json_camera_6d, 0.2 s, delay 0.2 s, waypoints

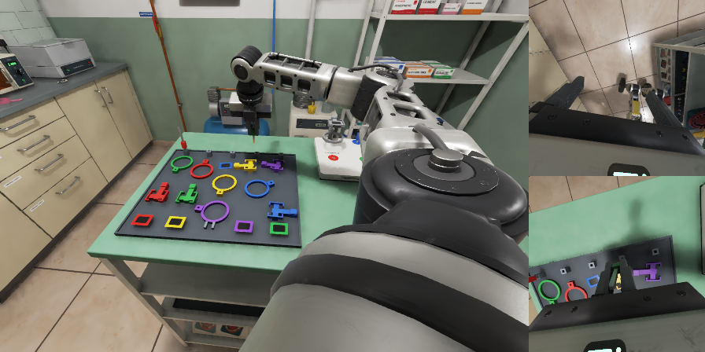R -34 -141 653, 2 54 84, 100 6 -6, 12. L -517 266 14, 0 77 64, 57 -53 63, 110. Base. Head -55 40. Camera 1282, 0 -77 -64
{"right": {"position": [-0.034, -0.141, 0.653], "rotation": [0.078, -0.840, 0.537, 0.997, 0.056, -0.058], "gripper": 0.012}, "left": {"position": [-0.517, 0.266, 0.014], "rotation": [-0.818, -0.369, 0.441, 0.575, -0.525, 0.627], "gripper": 0.110}, "base": [0.000, 0.000, 0.000], "head": [-0.959, 0.695]}

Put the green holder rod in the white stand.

{"right": {"position": [0.069, -0.145, 0.638], "rotation": [0.078, -0.833, 0.548, 0.997, 0.053, -0.061], "gripper": 0.000}, "left": {"position": [-0.517, 0.266, 0.014], "rotation": [-0.818, -0.369, 0.441, 0.575, -0.525, 0.627], "gripper": 0.110}, "base": [0.000, 0.000, 0.000], "head": [-0.951, 0.695]}
